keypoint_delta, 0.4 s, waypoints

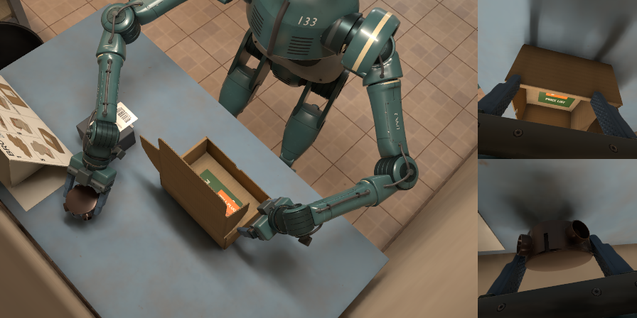R -289 1291 501, -31 79 -53, 88 2 -48, 85. L 164 1265 462, -34 88 34, -71 0 -71, 100. Base. Camera 1359, 8 89 44, 100 -9 0

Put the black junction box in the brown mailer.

R532447627509501496491501505 L500504502497501494504502501 B500500500
